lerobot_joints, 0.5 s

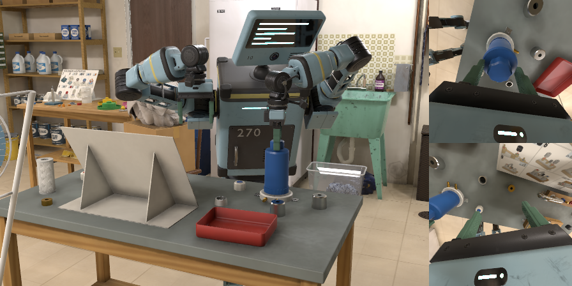R joints 144 54 -86 109 -66 108 -120, 432 -266 278, 0 0 -100, 0 -100 0, 88. L joints 157 10 -115 99 128 -72 150, 435 5 190, 0 1 -100, 97 -24 0, 66. Torso joints 397. Base. Camera 1989 -285 554, -97 5 -22, 5 100 -1
{"right_j1.pos": 143.8, "right_j2.pos": 53.6, "right_j3.pos": -85.6, "right_j4.pos": 109.1, "right_j5.pos": -66.2, "right_j6.pos": 108.3, "right_j7.pos": -120.0, "right_grip.pos": 80, "left_j1.pos": 156.8, "left_j2.pos": 9.9, "left_j3.pos": -114.6, "left_j4.pos": 99.2, "left_j5.pos": 127.6, "left_j6.pos": -71.8, "left_j7.pos": 150.1, "left_grip.pos": 60, "t1.pos": 396.8, "forward.pos": 0.0, "left.pos": 0.0, "turn_left.pos": 0.0}

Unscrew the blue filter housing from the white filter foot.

{"right_j1.pos": 143.8, "right_j2.pos": 53.7, "right_j3.pos": -85.6, "right_j4.pos": 109.2, "right_j5.pos": -66.1, "right_j6.pos": 108.3, "right_j7.pos": -120.0, "right_grip.pos": 80, "left_j1.pos": 149.7, "left_j2.pos": 12.4, "left_j3.pos": -106.1, "left_j4.pos": 99.1, "left_j5.pos": 120.4, "left_j6.pos": -78.7, "left_j7.pos": 117.2, "left_grip.pos": 60, "t1.pos": 396.8, "forward.pos": -0.3, "left.pos": 0.0, "turn_left.pos": 0.0}
